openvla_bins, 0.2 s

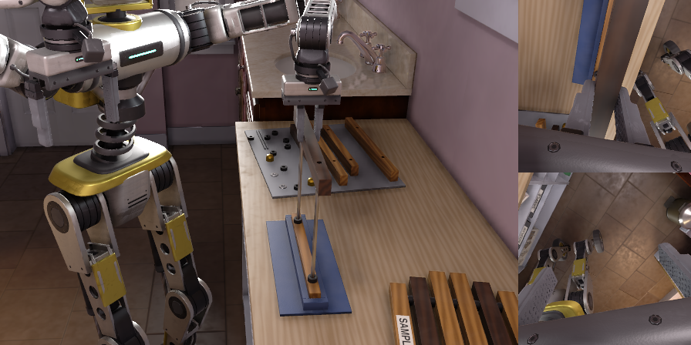R -269 -72 884, -1 89 46, -62 35 -70, 110. L 101 -77 1197, -1 89 46, -100 2 -7, 22. Base. Camera 778, 1 -89 -46

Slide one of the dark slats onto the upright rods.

128 128 128 128 128 128 255 128 132 130 128 128 128 37 128 128 128
